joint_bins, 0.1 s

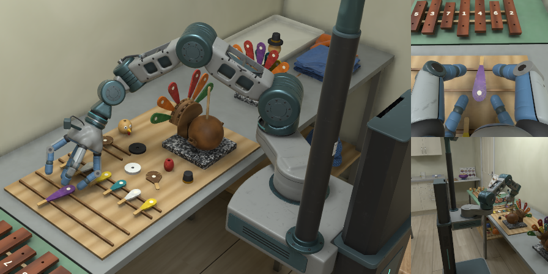R joints 32 -59 55 78 -39 20 95, 585 341 67, 0 67 -74, 71 -52 -48, 73, tips 0 -46 158, 46 0 158, 0 46 157, -46 0 157. Torso joints 585. Base. Camera -515 1151 1114, 51 -66 -56, -76 -64 6

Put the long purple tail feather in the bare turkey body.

128 127 130 130 131 124 127 99 128 128 128 128 128 128 128 128 128 128 128 128 128 128 128 128
